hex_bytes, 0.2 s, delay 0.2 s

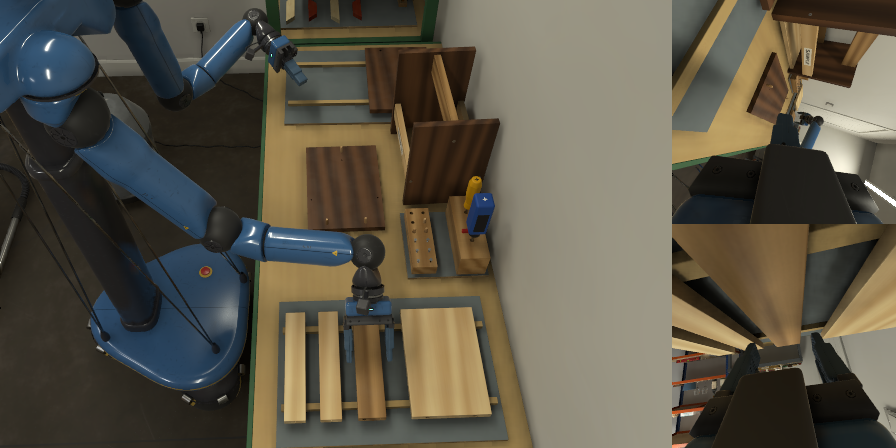R 73 1205 543, 3 71 -71, 100 0 4, 75. L -97 1134 1343, 60 34 -72, 21 -94 -27, 0. Base. Camera 1278, 0 80 59, 100 0 0

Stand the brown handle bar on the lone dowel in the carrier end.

863800865800800800337800800800800800800FFF800800800
